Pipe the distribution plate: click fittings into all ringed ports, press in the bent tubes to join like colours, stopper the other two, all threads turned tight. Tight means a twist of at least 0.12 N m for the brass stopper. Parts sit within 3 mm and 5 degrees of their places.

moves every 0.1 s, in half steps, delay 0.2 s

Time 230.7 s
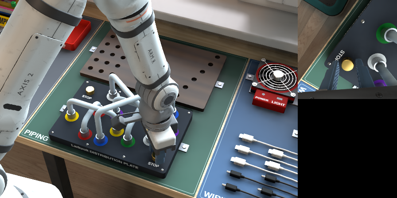C548 R500733412500600500464500593030e474587392

hold
hold
R499498499500510500500
R499498499500532500500
R499498499501560501500
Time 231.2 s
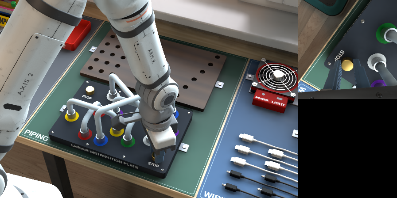C548 R500733412500600499465500594021e474587392

R499498499501584501500
R499498499500600500500
R500498500500606500500
R500498500500606500500
R500498500501604499500
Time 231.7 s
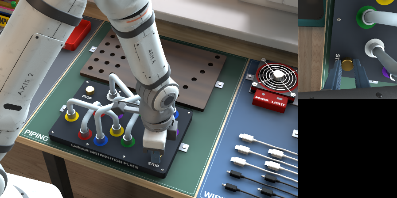C548 R500733412500600500534500594021e474587392

R500498500501604499500
R500498500500606500500
R500498500500606500500
R500498500501606499500
R500498500501606499500
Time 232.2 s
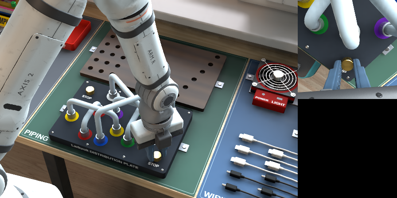C548 R500733412500600500597500523021e474587392

R500498500500604500500
R500498500500604500500
R501498499501606499500
R501498499500606500500
R501498499500606500500
